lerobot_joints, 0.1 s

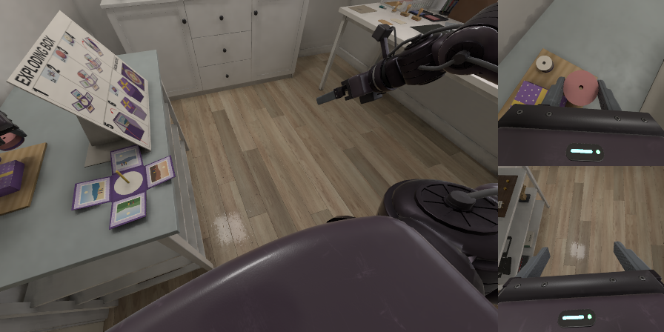R joints 70 121 -59 125 -52 8 -74, 424 -482 138, 68 0 -73, 0 -100 0, 110. L joints 71 39 -39 58 -71 -49 -82, 736 396 84, 58 20 -79, 33 -94 0, 54. Torso joints 555. Base. Camera 118 -34 455, 51 -27 -82, -46 -89 0
{"right_j1.pos": 70.0, "right_j2.pos": 120.9, "right_j3.pos": -58.7, "right_j4.pos": 125.2, "right_j5.pos": -52.3, "right_j6.pos": 7.5, "right_j7.pos": -74.5, "right_grip.pos": 100, "left_j1.pos": 71.2, "left_j2.pos": 39.4, "left_j3.pos": -38.8, "left_j4.pos": 58.4, "left_j5.pos": -70.7, "left_j6.pos": -48.7, "left_j7.pos": -81.6, "left_grip.pos": 49, "t1.pos": 555.2, "forward.pos": 0.0, "left.pos": 0.0, "turn_left.pos": 0.0}

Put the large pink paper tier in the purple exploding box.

{"right_j1.pos": 69.9, "right_j2.pos": 120.8, "right_j3.pos": -58.6, "right_j4.pos": 125.2, "right_j5.pos": -52.4, "right_j6.pos": 7.5, "right_j7.pos": -74.5, "right_grip.pos": 100, "left_j1.pos": 66.7, "left_j2.pos": 40.3, "left_j3.pos": -34.7, "left_j4.pos": 69.7, "left_j5.pos": -79.7, "left_j6.pos": -51.2, "left_j7.pos": -72.1, "left_grip.pos": 47, "t1.pos": 555.0, "forward.pos": 0.1, "left.pos": 0.0, "turn_left.pos": 0.0}
